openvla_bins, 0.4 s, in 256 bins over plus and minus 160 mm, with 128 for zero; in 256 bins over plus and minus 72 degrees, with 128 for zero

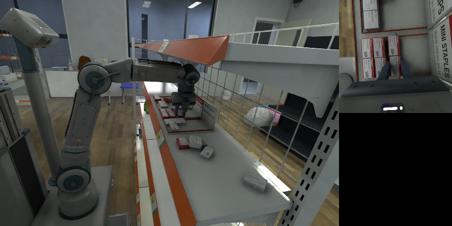R 53 2 814, -13 71 69, 97 -4 23, 30. Base. Camera 1280, 5 -92 -38

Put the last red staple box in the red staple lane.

127 128 128 128 128 128 104 128 128 128
